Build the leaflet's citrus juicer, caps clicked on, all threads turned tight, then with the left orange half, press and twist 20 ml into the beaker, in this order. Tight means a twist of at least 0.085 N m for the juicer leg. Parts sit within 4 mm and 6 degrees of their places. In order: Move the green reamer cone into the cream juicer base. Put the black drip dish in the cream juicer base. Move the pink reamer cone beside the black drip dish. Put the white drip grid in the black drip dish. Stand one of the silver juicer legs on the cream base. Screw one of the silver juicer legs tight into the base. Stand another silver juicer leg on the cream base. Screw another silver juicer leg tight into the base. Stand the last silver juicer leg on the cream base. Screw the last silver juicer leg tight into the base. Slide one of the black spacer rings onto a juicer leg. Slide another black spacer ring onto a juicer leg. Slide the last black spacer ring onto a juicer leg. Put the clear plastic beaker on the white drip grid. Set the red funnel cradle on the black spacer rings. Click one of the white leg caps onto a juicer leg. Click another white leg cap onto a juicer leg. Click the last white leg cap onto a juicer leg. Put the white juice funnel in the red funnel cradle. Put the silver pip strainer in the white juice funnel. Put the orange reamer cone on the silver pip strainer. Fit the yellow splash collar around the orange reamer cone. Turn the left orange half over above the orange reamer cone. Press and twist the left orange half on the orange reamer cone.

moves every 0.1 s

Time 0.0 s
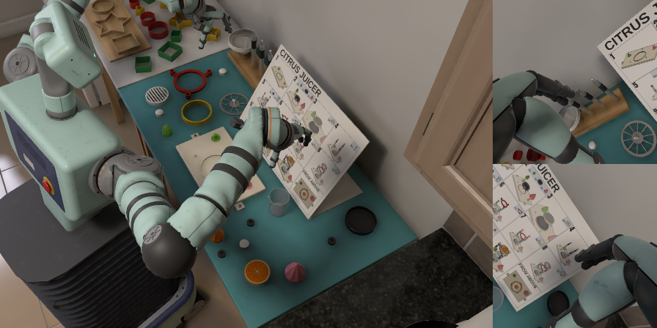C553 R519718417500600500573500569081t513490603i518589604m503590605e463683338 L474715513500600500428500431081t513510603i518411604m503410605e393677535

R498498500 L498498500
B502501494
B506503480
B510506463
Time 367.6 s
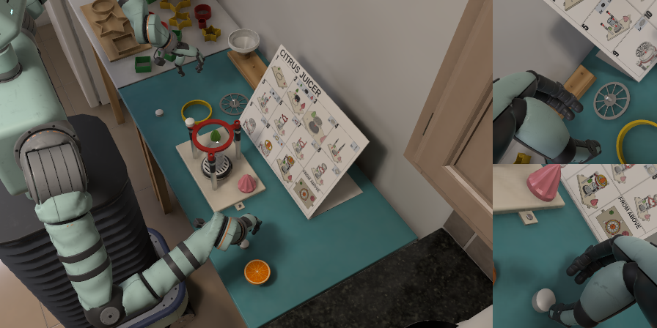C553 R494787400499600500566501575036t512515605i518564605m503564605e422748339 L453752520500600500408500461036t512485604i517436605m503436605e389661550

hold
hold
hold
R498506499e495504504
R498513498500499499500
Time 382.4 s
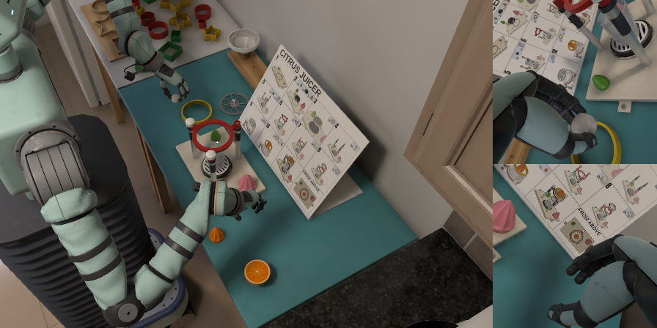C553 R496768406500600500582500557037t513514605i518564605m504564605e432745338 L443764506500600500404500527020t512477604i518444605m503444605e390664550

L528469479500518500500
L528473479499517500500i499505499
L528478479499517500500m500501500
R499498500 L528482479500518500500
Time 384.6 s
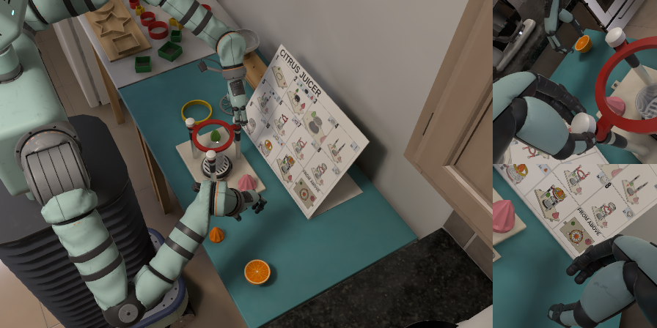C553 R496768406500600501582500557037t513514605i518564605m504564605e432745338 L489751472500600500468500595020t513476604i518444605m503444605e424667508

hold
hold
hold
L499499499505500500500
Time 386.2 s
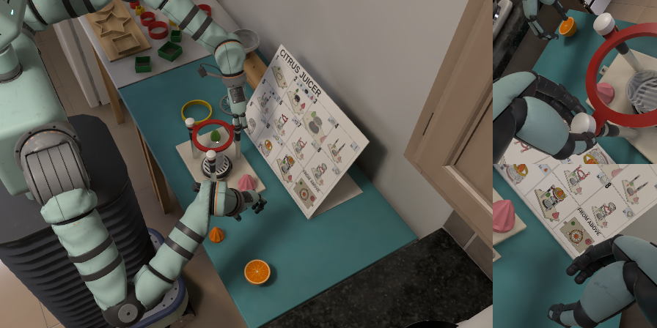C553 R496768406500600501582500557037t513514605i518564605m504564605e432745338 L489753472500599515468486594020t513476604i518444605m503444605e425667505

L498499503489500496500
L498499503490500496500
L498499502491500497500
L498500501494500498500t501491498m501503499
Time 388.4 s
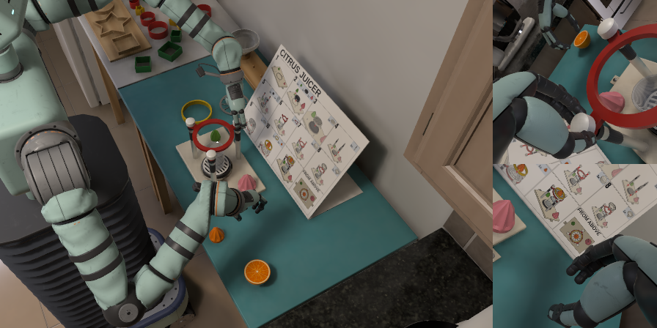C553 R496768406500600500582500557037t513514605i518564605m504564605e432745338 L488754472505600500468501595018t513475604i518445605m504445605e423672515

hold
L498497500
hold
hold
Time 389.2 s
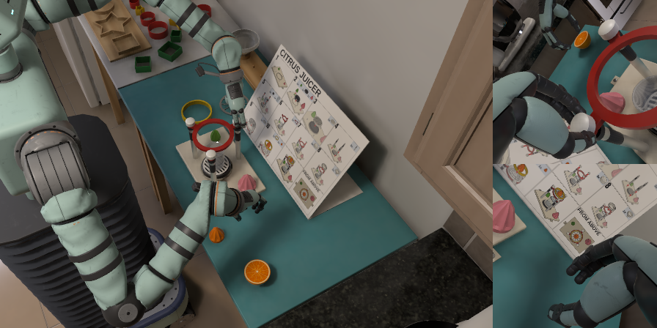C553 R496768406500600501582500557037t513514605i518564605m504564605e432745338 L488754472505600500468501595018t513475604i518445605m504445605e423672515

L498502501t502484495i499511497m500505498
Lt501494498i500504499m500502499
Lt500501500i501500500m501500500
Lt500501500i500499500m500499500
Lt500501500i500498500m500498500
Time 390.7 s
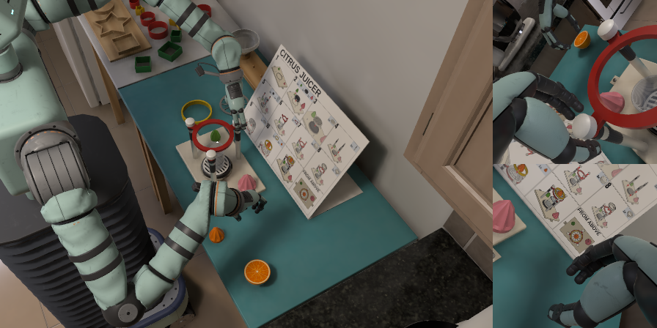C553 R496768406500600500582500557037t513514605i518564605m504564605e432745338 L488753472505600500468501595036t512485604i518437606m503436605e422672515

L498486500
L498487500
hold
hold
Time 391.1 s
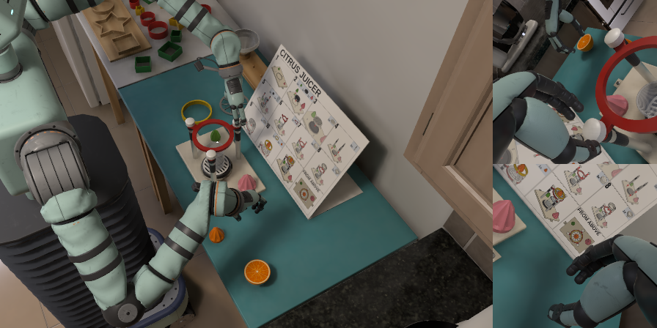C553 R496768406500600501582500557037t513514605i518564605m504564605e432745338 L488749472505600500468501595036t512485604i518437606m503436605e422668516

L499498501
hold
L499496501t500497500i500504500m500502500
L498488504500498500500t500495500i500506500m500504500
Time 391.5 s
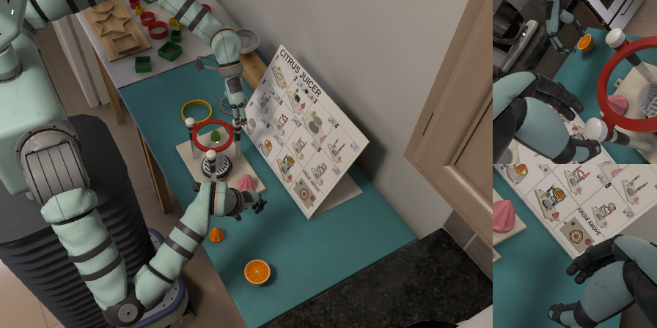C553 R496768406500600500582500557037t513514605i518564605m504564605e432745338 L488748473505600500468501595033t512484604i518439606m503437605e422668516

L497481510499495500500t500495500i500506500m500504500
L497485520498490499500t500495500i500505499m500504500
L497494530498485498500t500496500m500504500
L496501535498482498500t500501500i500501500m500499500
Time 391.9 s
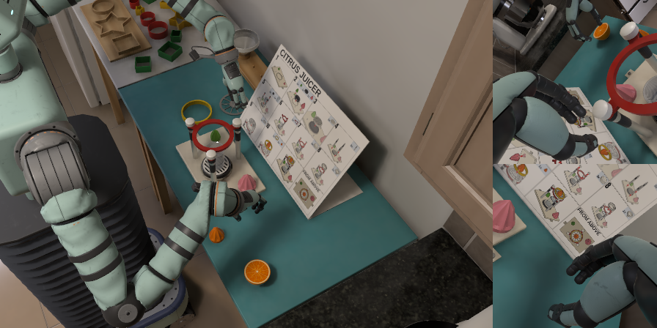C553 R496768406500600501582500557037t513514605i518564605m504564605e432745338 L488744482507600499451504587022t513478604i518445605m503442605e417663522

L496505536498482499500t501497499i500503500m500501500
L496507535498482499500t500499500i500500501m500502500
L496506534498482498500t500498500i500501500m500501500
L496506534498482498500t500493499i500504499m500502500
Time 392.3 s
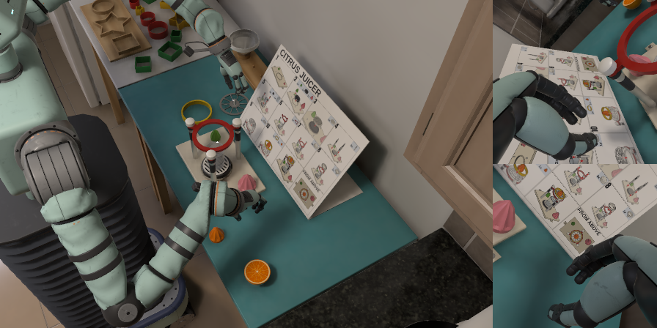C553 R496768406500600501582500557037t513514605i518564605m504564605e432745338 L487747498509600498429508570020t513477604i518446605m503443605e411662531

L496506534498483498500t500500501i500501499m500500501
L496506535498483498500t500497499i500502499m500502499
L496506535499482498500t500502501i500497501m500501500
L496507535499482498500t500502500
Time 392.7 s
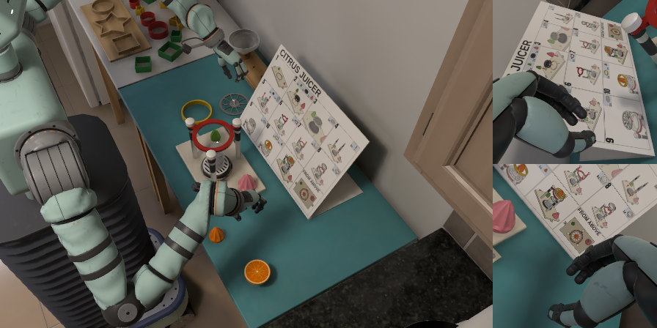C553 R496768406500600500582500557037t513514605i518564605m504564605e431745338 L486751513513599498413512548017t513475604i518446605m503444605e406664538

L496507534499482497500
L496506534499482497500
L496506534499482498500
L497506534499482498500
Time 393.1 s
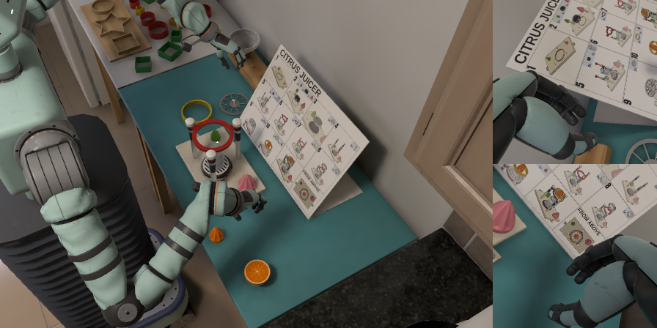C553 R496768406500600500582500557037t513514605i518564605m504564605e432745338 L485754529516599500404516523019t513477604i518445606m503444605e401666543

L497506534500482497500
L496506534500482497500
L496506534500482497500
L497506534500482497500
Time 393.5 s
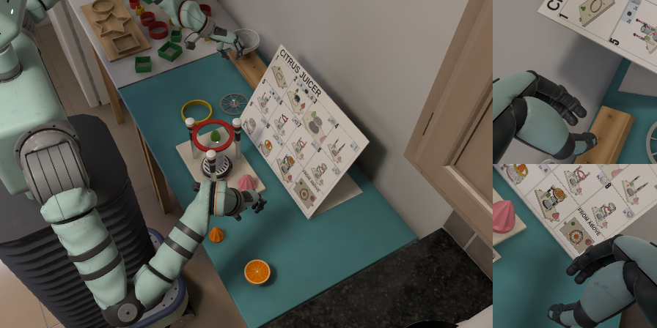C553 R496768406500600500582500557037t513514605i518564605m504564605e432745338 L484758544520598504402520496020t513477604i518445606m503445605e398669546

L497506534500482497500e500508502
L496506533500482497500e501508501
L497506533501482497500e502509500
L497505533501482497500
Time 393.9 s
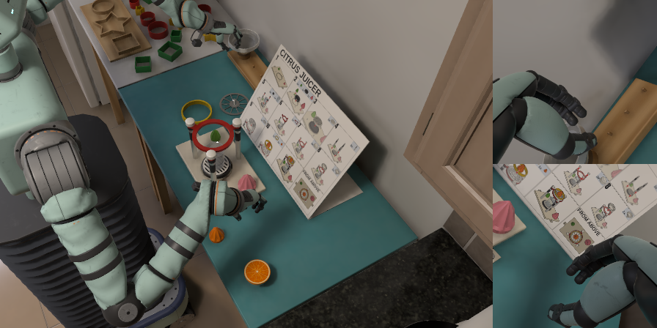C553 R496768406500600500582500557037t513514605i518564605m504564605e432745338 L483761559522597510408524469020t513477604i518445606m503445605e398672547

L497507533501482497500e500516502
L497507534501482497500e497520504
L497507533500482497500
L497507528500485497500
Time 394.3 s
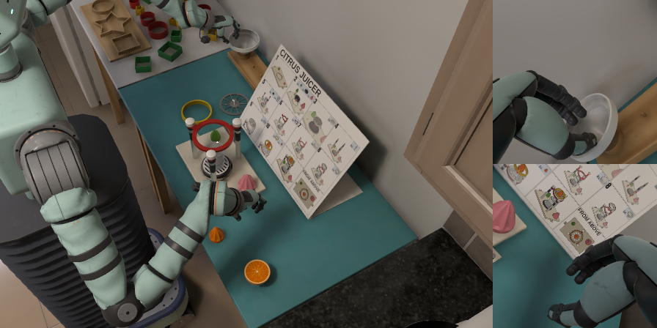C553 R496768406500600500582500557037t513514605i518564605m504564605e431745338 L482764574523596516420527446020t513477604i518445606m503445605e398679548

L498507521501489498500
L499504510501494499500
hold
hold
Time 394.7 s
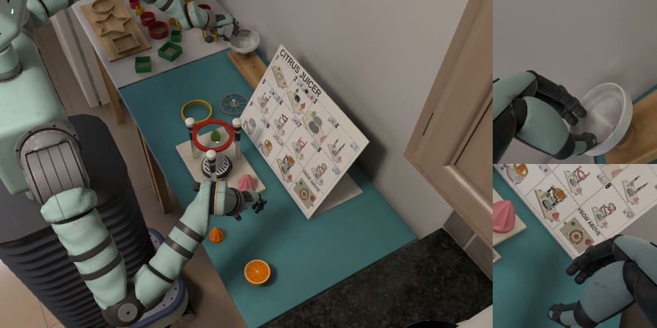C553 R496768406500600500582500557037t513514605i518564605m504564605e432745338 L482766578522596518425529440020t513477604i518445606m503445605e398683547

L499498500
hold
L499503499
L499510498500499500500
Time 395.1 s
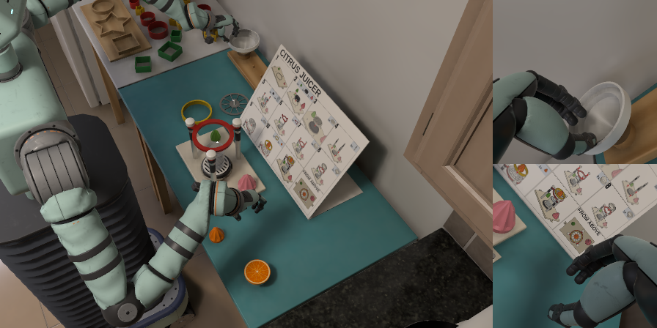C553 R496768406500600500582500557037t513514605i518564605m504564605e432745338 L482768578522596518425529440020t513477604i518445606m503445605e399684547

L500515499
L499516499
L499513499
L499511499
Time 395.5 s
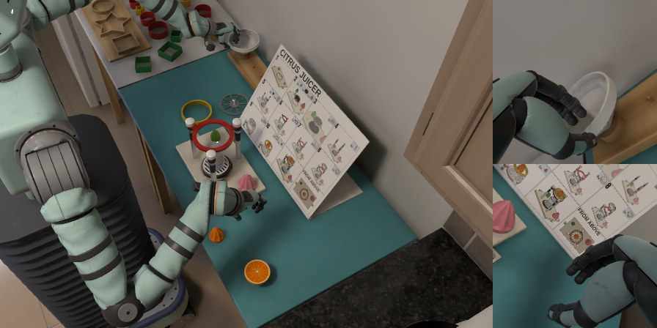C553 R496768406500600500582500557037t513514605i518564605m504564605e432745338 L482775578522596518425529440020t513477604i518445606m503445605e400690546

L498508500
L499503500
hold
hold
Lt500495500i500506500m500505500
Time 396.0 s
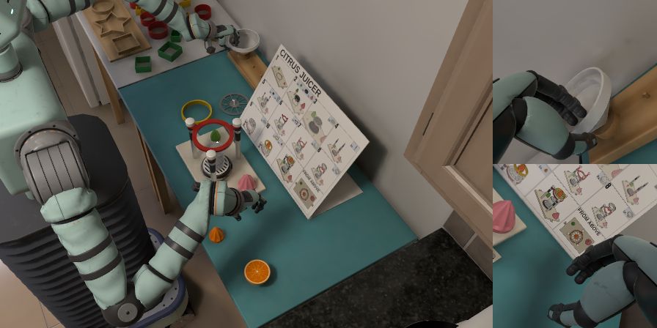C553 R496768406500600500582500557037t513514605i518564605m504564605e431745338 L482777578522596518426529440020t513477604i518445606m503445605e400693545

hold
Li500506500m500505500
Lt500496500i500507500m500505500
Lt500496500i500506500m500505500
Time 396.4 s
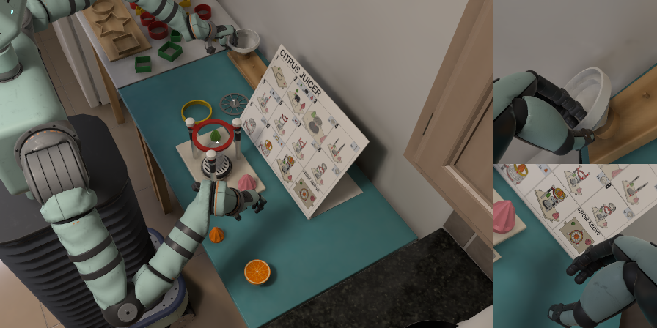C553 R496768406500600500582500557037t513514605i518564605m504564605e432745338 L482777578522596518426529440008t513472604i518452606m504451605e400693545

Lt500496500i500506499m500505500
Lt500496500m500505500
Lt500496500m500505500
Lt501491497i499508497m500502498
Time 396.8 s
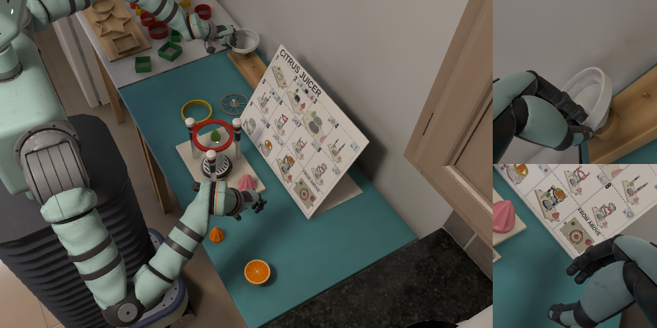C553 R496768406500600500582500557037t513514605i518564605m504564605e432745338 L482777578522596518426529440000t513469605i518456606m503456606e400693545

Lt502480491i498514494m500505496
Lt504472485i497520490m501508495
Lt504474486m501508495
L498494500i497521489m501510495
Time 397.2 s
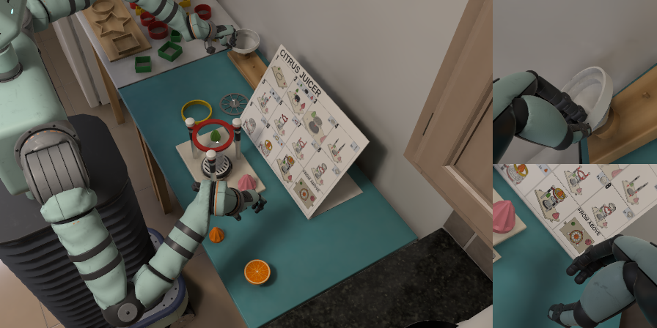C553 R496768406500600500582500557037t513514605i518564605m504564605e432745338 L482777578522596518426529440000t513466604i518457606m504456605e400693545

L499488500
L499482500
L499476499
L497474490500502500500
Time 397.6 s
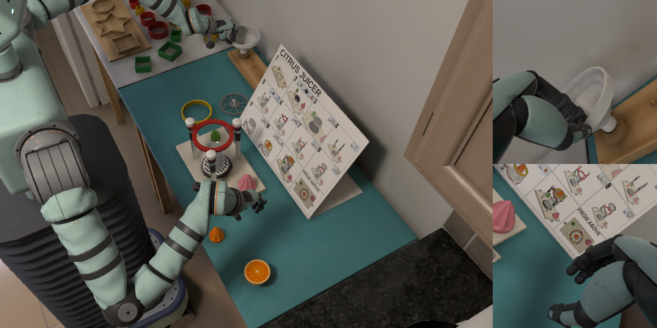C553 R496768406500600500582500557037t513514605i518564605m504564605e431745338 L482770578522596518425529440000t513466604i518458605m507457605e399687547

L493474475500505500500
L491477462499506500500e491476506
L490480455499507500500e493476503
L490482452500509500500e494481502
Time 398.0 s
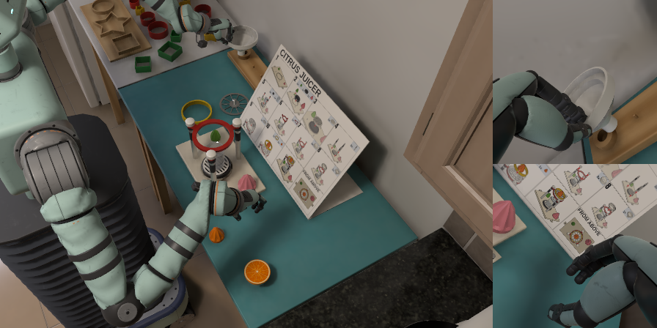C553 R496768406500600500582500557037t513514605i518564605m504564605e432745338 L479761563524596516421529446000t513466604i518458605m507457605e394676550

L490483451500509500500e495483501
L490482451500509500500
L489484451499509500500
L489482451499509500500
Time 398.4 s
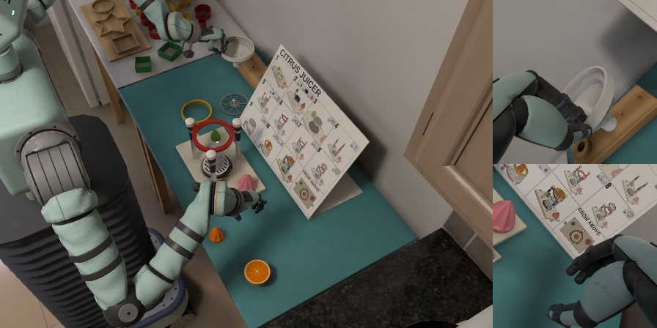C553 R496768406500600500582500557037t513514605i518564605m504564605e432745338 L475754542526596513414529457000t513466604i518458605m507457605e392670550

L489482451500509500500e503486495
L489482451500509500500e507486492
L490483451499508500500t504474486i498519490m497510494e509488491
L490483450499508500500e510489490
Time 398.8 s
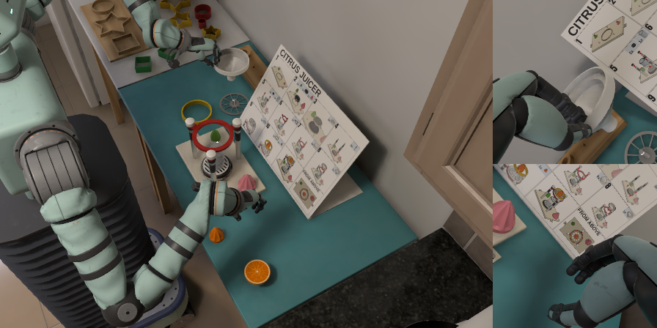C553 R496768406500600500582500557037t513514605i518564605m504564605e431744338 L470746520527596509410529469000t513466604i518458605m507457605e394664547

L489483451500509500500e511488488
L489483452500509500500
L490482452500509500500
L490482452500509500500
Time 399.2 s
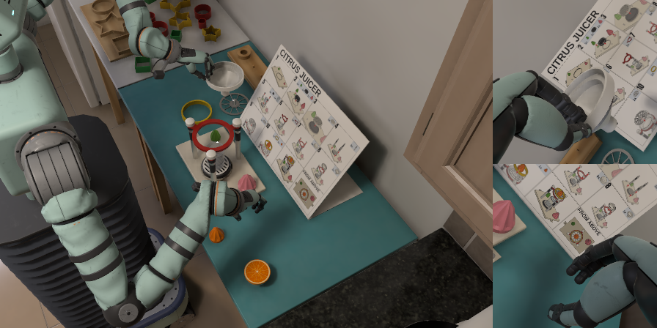C553 R496768406500600500582500557037t513514605i518564605m504564605e432745338 L466739499528596506406529481000t513466604i518458605m506457605e399659542

L489483451500508500500e517487480
L489483451499508500500e518486476
L489483452499509500500e516487476
L489488453500509500500e517492475
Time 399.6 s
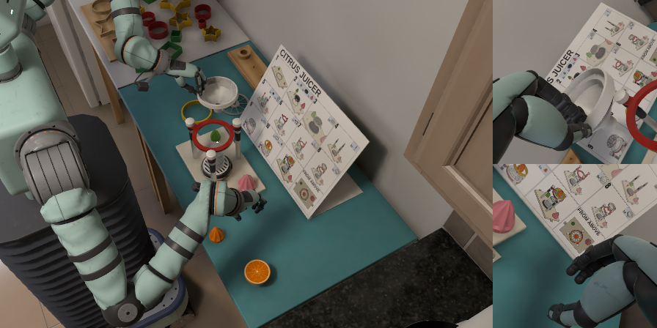C553 R496768406500600500582500557037t513514605i518564605m504564605e432745338 L462732477529596502404529493000t513466604i518458605m506457605e407653532

L490496455500508500500e520499473
L492506466500506500500e518506480
L495515483499504500500e513516490
L497516495e508517498
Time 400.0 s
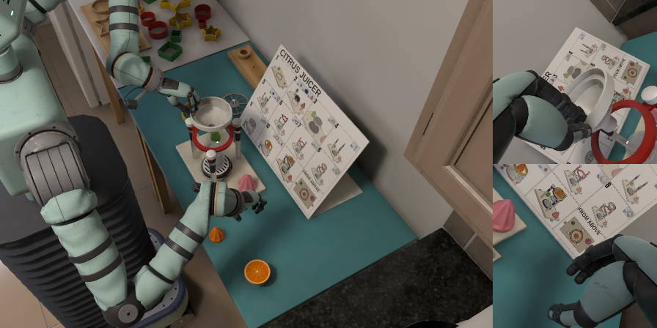C553 R496768406500600501582500557037t513514605i518564605m504564605e432745338 L459735463528596500404528502000t513466604i518458605m506457605e414656523

L498507500
hold
hold
hold
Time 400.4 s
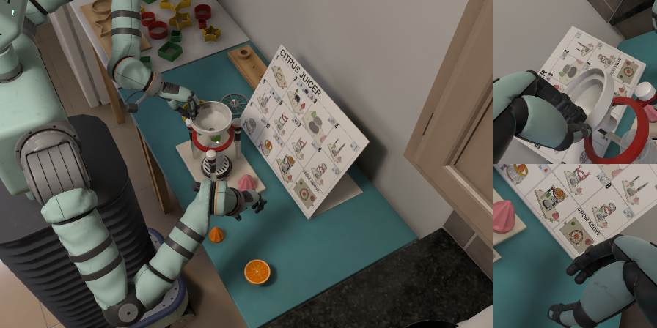C553 R496768406500600500582500557037t513514605i518564605m504564605e432745338 L459737463528596499404528502000t513466604i518458605m506457605e415658523

L498500503500500498500t505474486
L498502505500500497500
L498504504
L498505502500500499500
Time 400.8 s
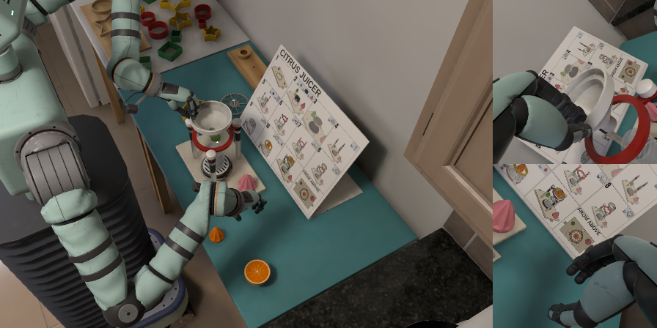C553 R496768406500600500582500557037t513514605i518564605m504564605e432745338 L459739464530595499405530502000t513466604i518458605m506457605e415660524

L499507500
L499509500
L498511500
L498512500e505512496
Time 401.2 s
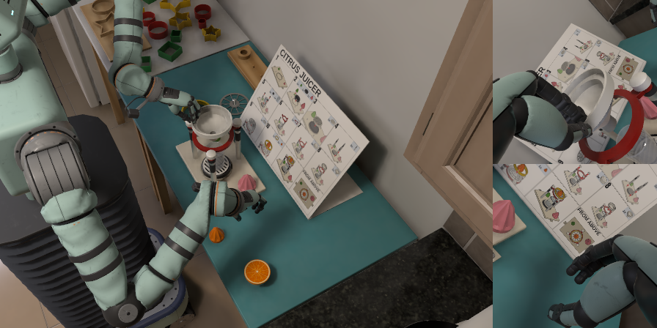C553 R496768406500600501582500557037t513514605i518564605m504564605e432745338 L459743464531595499405531502000t513466604i518458605m506457605e417665524

L499513501e504512497
L499513501e504512497
L498514501e503514499
L499512500e503513498
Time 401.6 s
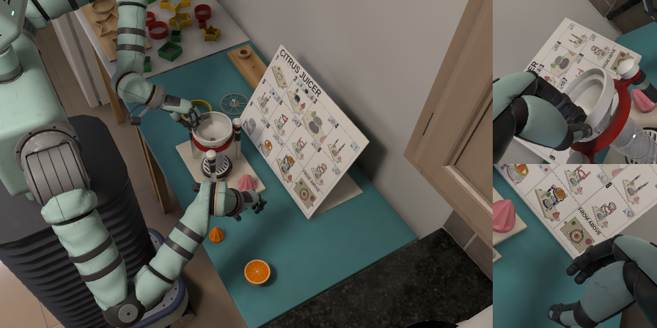C553 R496768406500600501582500557037t513514605i518564605m504564605e432745338 L459750464531595499405531502000t513466604i518458605m506457605e418670523

L498511500
L497511500
L499505501
L499501501
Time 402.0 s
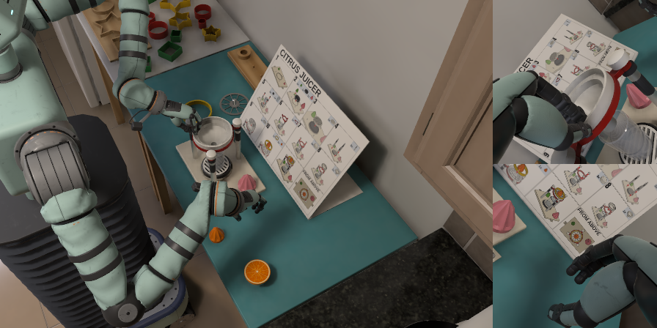C553 R496768406500600501582500557037t513514605i518564605m504564605e432745338 L459755464531595499405531502000t513466604i518458605m506457605e419674523

hold
hold
Lt504480491i498514493m498509495
Lt501493498i500505498m499503499
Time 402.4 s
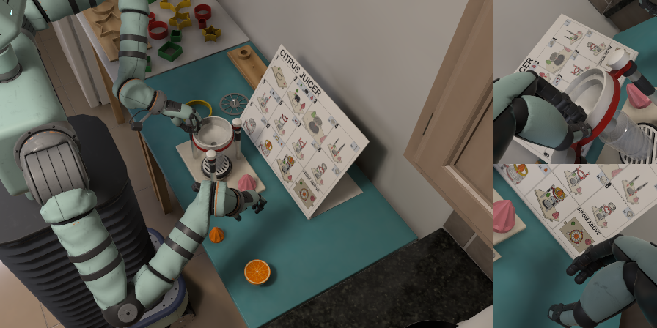C553 R496768406500600501582500557037t513514605i518564605m504564605e432745338 L459755464531595499405531502000t513466604i519458605m503457605e419674523

Lt500501500i499500500m501500500
Lt500501500i499499500m503499500
Lt500501500i500498500m501498500
Lt500502500i500497500m501497500
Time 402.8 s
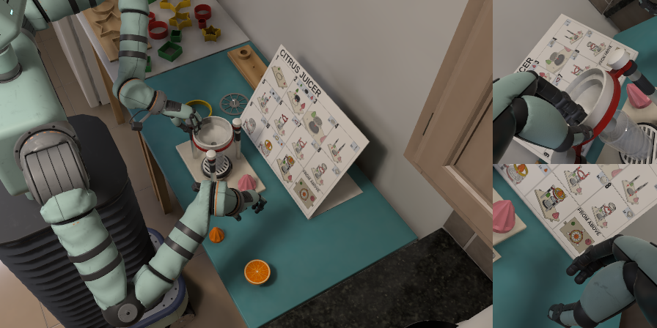C553 R496768406500600501582500557037t513514605i518564605m504564605e432745338 L459755464531595499405531502001t513469604i518455606m506455605e419674523

Lt500506500i500493499m501494500
Lt500507500i500489500m500492500
Lt500504500i499491499m498494500
Li500497500m498497500
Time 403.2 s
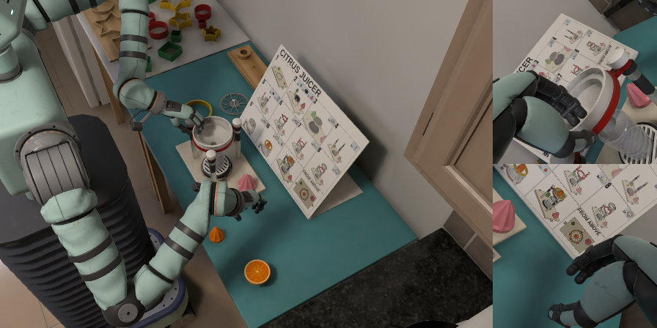C553 R496768406500600500582500557037t513514605i518564605m504564605e432745338 L459755464531595499405531502016t513474604i518446605m505447605e419675523

L498497500i500501500
L498488500m499500500
L500478502500499500500t500504500i500497500m499496500
L504474513500497502500i500495500e492473507
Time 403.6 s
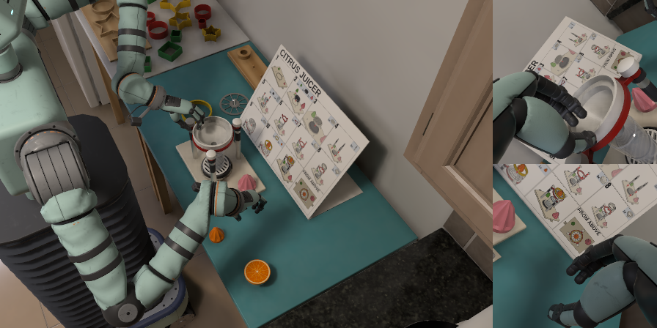C553 R496768406500600501582500557037t513514605i518564605m504564605e432745338 L459749465530595500405530501019t513476604i518445605m504445605e418671524

L509476526500494503500i500496500e486469511
L513488536500492504500
L516502542499491505500t500501500m500499500
L516510545499490506500
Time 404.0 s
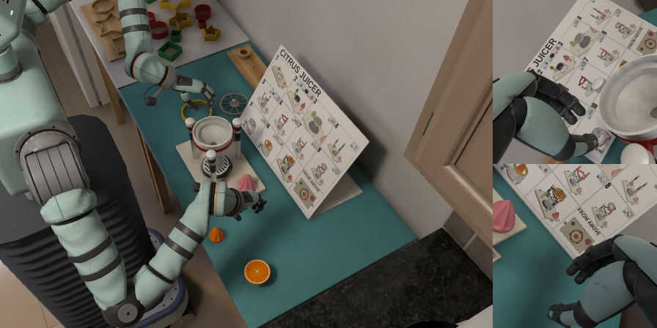C553 R496768406500600501582500557037t513514605i518564605m504564605e432745338 L466747481524597502403524489023t513478604i518442605m503443605e412663531

L516514545499490506500e491502512
L516515543499490506500e494502508
L515517542499490505500e496506507
L515519541499491505500
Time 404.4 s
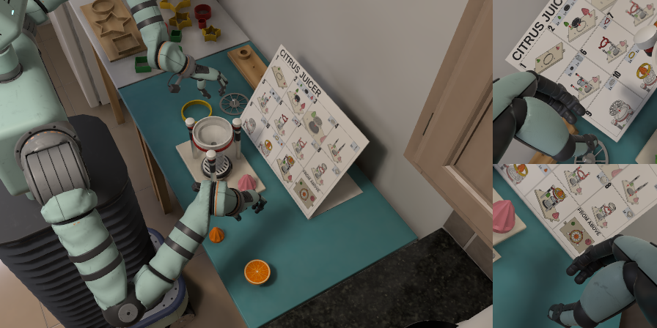C553 R496768406500600501582500557037t513514605i518564605m504564605e432745338 L473755500514599503405514474024t513479604i518442605m503442605e408664535

L515520541499491505500
L514523540499491505500
L514525539499491504500
L514526538499491504500e507519496
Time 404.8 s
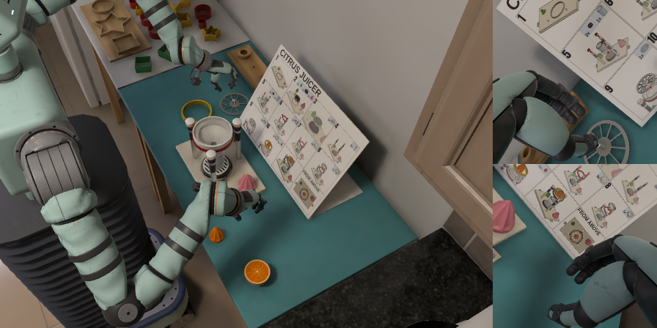C553 R496768406500600500582500557037t513514605i518564605m504564605e432745338 L480766518506600502408506461024t513479604i518442605m503442605e409671537

L513527536499492504500e509520493
L511531532499493503500e509527493
L509534525499494503500e504539498
L505530515e500535499
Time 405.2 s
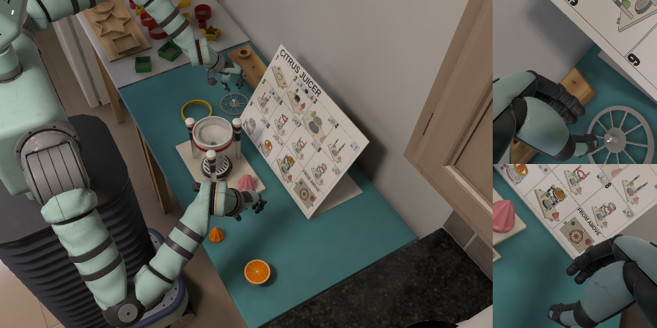C553 R496768406500600500582500557037t513514605i518564605m504564605e432745338 L485780530500600500412500452024t513479604i518442605m503442605e412683534

L500524506500499500500
L499512501
hold
hold
